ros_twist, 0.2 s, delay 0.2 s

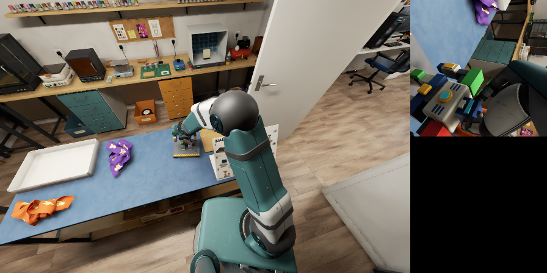R 531 389 1034, 68 -13 -72, 1 99 -17, 12, tips 15 28 124, 15 65 125, 7 44 64. Base. Head 7 53. Camera 13 182 1686, 59 8 -80, 13 -99 0

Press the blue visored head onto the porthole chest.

twist: {linear: {x: -0.001, y: -0.003, z: -0.005}, angular: {x: 0.00, y: 0.00, z: 0.00}}
gripper: {position: 0.027}
thumb: {thumb_x: -0.001, thumb_y: -0.056, thumb_z: 0.001}
index: {index_x: 0.000, index_y: 0.060, index_z: 0.001}
middle: {middle_x: 0.000, middle_y: 0.000, middle_z: 0.009}
cmd_vel: {linear: {x: 0.000, y: 0.000}, angular: {z: 0.00}}
head: {pan: 0.00, tilt: 0.00}
